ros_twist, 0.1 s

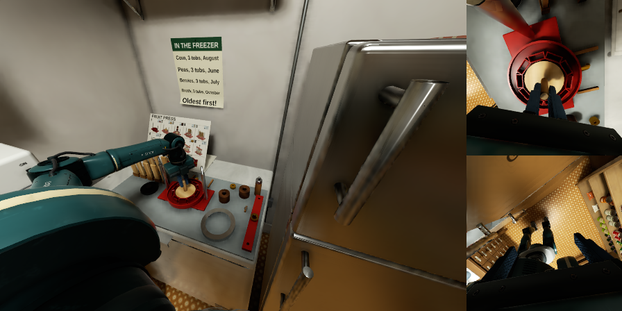R 282 -177 516, 0 1 -100, -9 -100 -1, 110. L 405 523 96, 0 0 -100, 97 -22 0, 15. Base. Head 34 34. Camera 103 50 586, 69 47 -55, 56 -83 0

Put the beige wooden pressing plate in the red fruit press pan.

right_twist: {linear: {x: 0.000, y: 0.000, z: 0.000}, angular: {x: 0.00, y: 0.00, z: 0.00}}
right_gripper: {position: 0.110}
left_twist: {linear: {x: 0.000, y: 0.000, z: -0.003}, angular: {x: 0.00, y: 0.00, z: 0.00}}
left_gripper: {position: 0.030}
cmd_vel: {linear: {x: 0.000, y: 0.000}, angular: {z: 0.00}}
head: {pan: 0.00, tilt: 0.00}
